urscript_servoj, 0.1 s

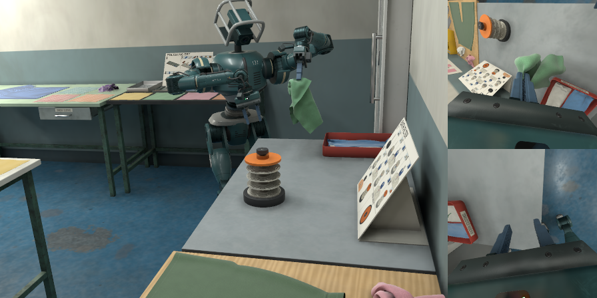R joints 93 34 -86 105 90 -81 93, 460 -69 157, 13 20 -97, -35 -91 -23, 47. L joints 117 27 -95 74 101 -70 -73, 614 89 356, 50 -30 -81, -70 42 -58, 3. Torso joints 323. Base. Camera 2468 -714 712, -92 23 -31, 26 96 -6
servoj([1.6178, 0.5967, -1.4981, 1.8355, 1.5711, -1.4220, 1.6182]) # right
rq_move(147) # right
servoj([2.0498, 0.4791, -1.6658, 1.2902, 1.7682, -1.2152, -1.2684]) # left
rq_move(249) # left
set_torso([0.323])
set_base([0.000, 0.000, 0.0000])

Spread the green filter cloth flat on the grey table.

servoj([1.6005, 0.6241, -1.4725, 1.8462, 1.5517, -1.3667, 1.4590]) # right
rq_move(247) # left
